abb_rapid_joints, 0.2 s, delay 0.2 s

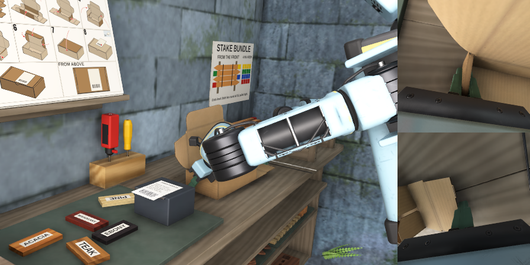R joints 75 48 -70 91 77 -65 43, 531 -234 19, 14 33 -93, -7 -94 -34, 0. L joints 80 30 -84 92 30 -60 70, 599 112 21, 60 -12 -79, -9 -99 8, 9. Torso joints 455. Base. Camera -93 1075 466, 56 -79 -23, -81 -59 6
T_ROB_R: MoveAbsJ [75.0,47.7,-69.5,91.0,76.8,-64.8,42.9], vmax, fine, tool0;
T_ROB_R: g_MoveTo 0.0;
T_ROB_L: MoveAbsJ [80.1,29.9,-83.6,91.8,30.1,-60.5,70.2], vmax, fine, tool0;
T_ROB_L: g_MoveTo 8.9;
Set_torso [455.5];
Set_base [0.0,0.0,0.0];

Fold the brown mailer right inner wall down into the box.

T_ROB_R: MoveAbsJ [66.6,53.0,-61.0,96.7,88.3,-48.2,33.5], vmax, fine, tool0;
T_ROB_L: MoveAbsJ [80.3,28.4,-84.9,91.3,27.3,-63.5,70.2], vmax, fine, tool0;
T_ROB_L: g_MoveTo 0.0;
Set_base [0.0,0.1,0.0];
